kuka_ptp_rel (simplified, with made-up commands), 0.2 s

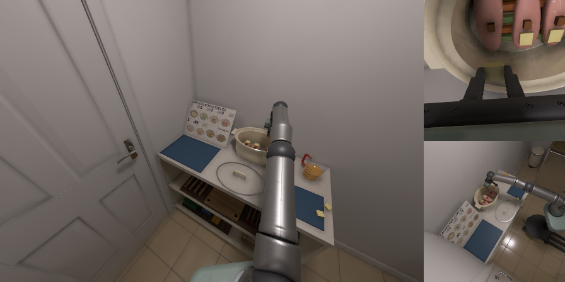R joints 22 67 -6 25 4 74 12, 750 -322 185, 20 -14 -97, 60 80 1, 29. Torso joints 566. Base. Head -5 38. Camera 18 142 740, 78 -7 -62, -9 -100 0

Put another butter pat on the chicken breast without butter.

PTP_REL {A1 -0.14, A2 -0.25, A3 0.01, A4 2.77, A5 0.00, A6 -2.50, A7 -0.04}
GRIP(26.3)
